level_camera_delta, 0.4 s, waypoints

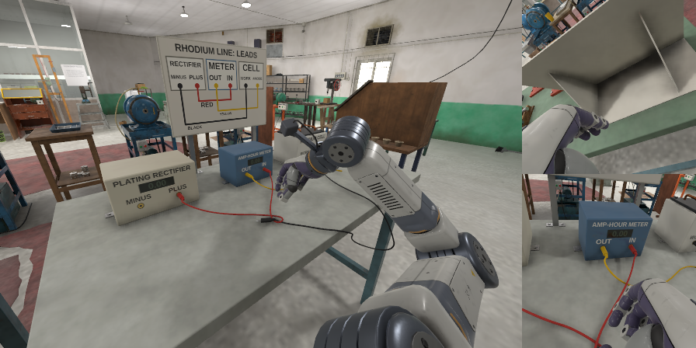R 42 259 466, -46 89 -2, -6 -1 100, 11, tips 17 29 106, 18 65 108, 7 44 74, -10 40 66, -21 39 59. L -494 158 -228, 0 100 0, 82 0 -57, 96, tips 15 12 123, 21 -106 124, 4 -106 125, -13 -107 122, -28 -104 102. Head -55 23. Camera 335, 0 39 92, 100 0 0

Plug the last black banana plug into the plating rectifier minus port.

R492512486498490500500t500500500i500501500m500500500r500500500l500500500 L500500500
